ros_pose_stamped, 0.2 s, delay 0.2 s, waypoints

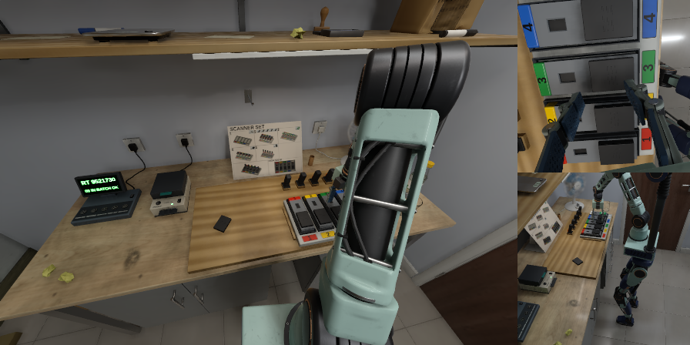R 432 -217 122, 1 -1 -100, -95 -31 0, 64. Base. Camera 4 130 703, 74 -4 -67, -5 -100 0
pose: {position: {x: 0.4319, y: -0.2173, z: 0.1216}, orientation: {x: 0.809, y: -0.588, z: 0.007, w: 0.003}}
gripper: {position: 0.0642}
base: {forward: 0.0000, left: 0.0000, turn_left: 0.000}

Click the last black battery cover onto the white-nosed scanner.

pose: {position: {x: 0.4308, y: -0.1154, z: 0.1217}, orientation: {x: 0.857, y: -0.516, z: 0.005, w: 0.001}}
base: {forward: 0.0001, left: 0.0003, turn_left: 0.000}
